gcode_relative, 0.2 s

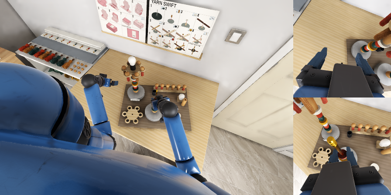R 485 152 201, 52 48 -71, 67 -74 0, 28. L 476 487 213, 63 13 -77, 19 -98 0, 94. Base. Camera 93 30 874, 48 23 -85, 43 -90 0

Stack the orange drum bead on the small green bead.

T1 G91 G1 X0.0 Y0.0 Z-0.5 A0.0 B0.0 C0.0 S42.4
